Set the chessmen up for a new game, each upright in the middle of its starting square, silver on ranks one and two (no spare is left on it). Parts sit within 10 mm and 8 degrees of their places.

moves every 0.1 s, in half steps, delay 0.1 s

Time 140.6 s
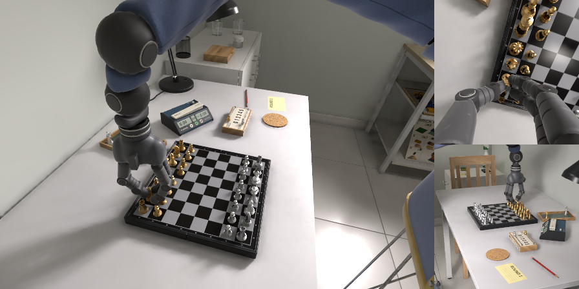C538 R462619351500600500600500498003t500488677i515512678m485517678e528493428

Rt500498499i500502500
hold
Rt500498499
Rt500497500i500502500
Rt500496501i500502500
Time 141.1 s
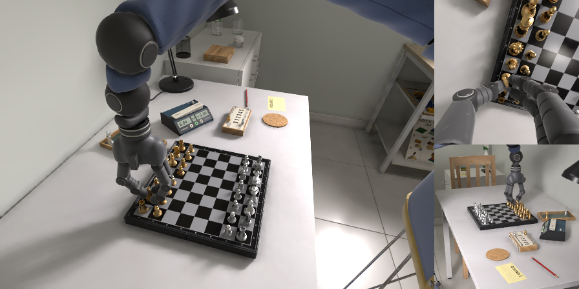C538 R462619351500600500600500498007t500485676i515513678m485517678e528493428

Ri500502500
Rt500499500i500502500
Ri500502500
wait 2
R500484497
R500466497
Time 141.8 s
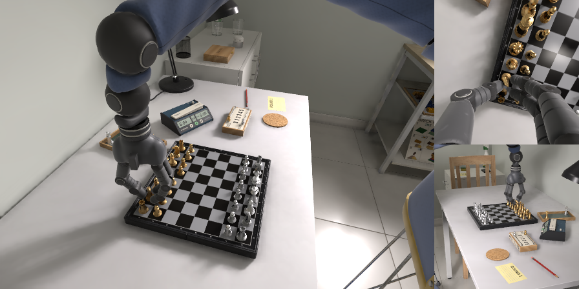C538 R462619351500600500600500498012t500482677i515516678m485517678e528493428

R503452498
R503446498e512468499
R502456499e509474498
R500472497e504488499
R500488497e500496497
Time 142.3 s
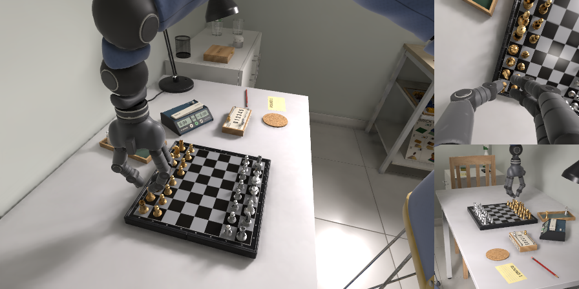C538 R462608351500600500600500498012t500482677i515517678m485517678e531486428

Re499502498
hold
hold
R500482497t500496500i500504500m500504500
R500466497t500487500i500512500m500512500
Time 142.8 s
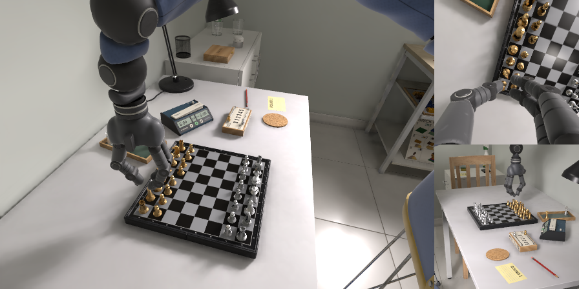C538 R462606351500600500600500498012t500482677i515517678m485517678e531485427

R500444497t500480500i500520500m500520500e514462495
R502426499t500483500i500517500m500517500e524428482
R500412497e528424481
R502406496e526440488
R502414499e522456493
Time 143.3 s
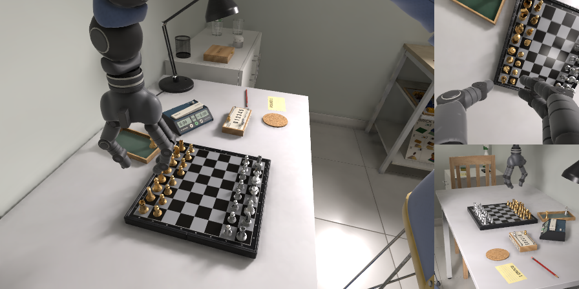C538 R462591351500600500600500498052t500461677i515536678m485537678e536471425

R500426500e523450485
R500448497e520452480
R501466494500500500500e514464482
R500484497e505484491
hold
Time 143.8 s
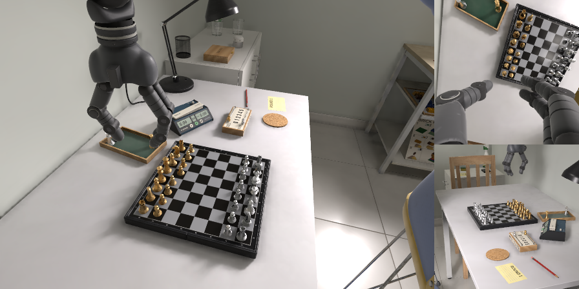C538 R462574351500600500600500498055t500460677i515538678m485538678e542458421

hold
hold
hold
hold
hold
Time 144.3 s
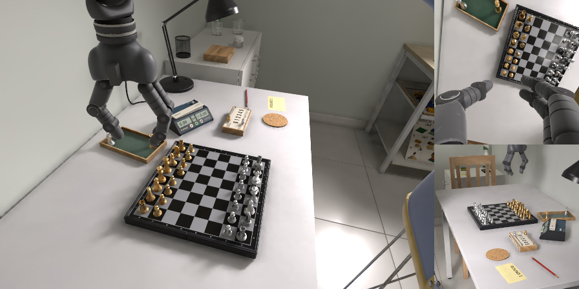C538 R462573351500600500600500498055t500460677i515538678m485538678e543457420

hold
hold
hold
hold
hold
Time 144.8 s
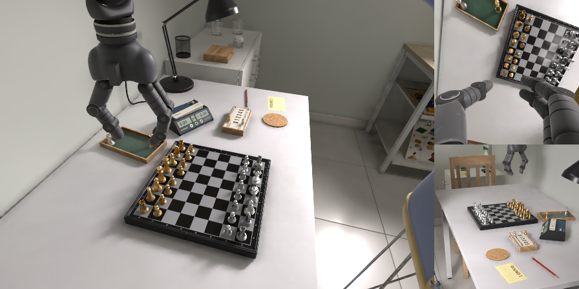C538 R462573351500600500600500498055t500460677i515538678m485538678e543457420

done
